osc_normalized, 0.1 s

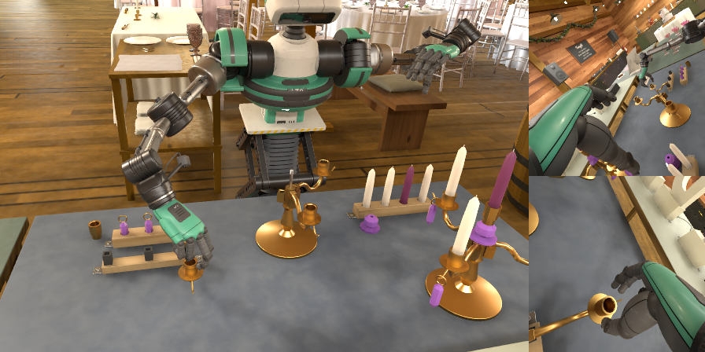R 654 -380 110, -3 -1 -100, 71 71 -3, 49, tips 15 14 125, 24 78 126, 7 78 126, -10 41 66, -22 39 60. L 382 263 392, 25 -44 -87, -43 75 -50, 96, tips 15 12 123, 21 -106 124, 4 -106 125, -13 -107 122, -28 -104 102. Base. Camera 1386 -409 716, -85 21 -49, 22 97 4

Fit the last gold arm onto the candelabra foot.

[-0.003, 0.000, -0.051, 0.000, 0.000, 0.000, 0.16, 0.000, 0.006, 0.000, 0.000, -0.023, 0.000, 0.000, -0.020, 0.000, 0.000, 0.000, 0.000, 0.000, 0.000, 0.000, 0.000, 0.000, 0.000, 0.000, 0.000, 0.000, -1.00, 0.000, 0.000, 0.000, 0.000, 0.000, 0.000, 0.000, 0.000, 0.000, 0.000, 0.000, 0.000, 0.000, 0.000, 0.000, 0.000, 0.000, 0.000]
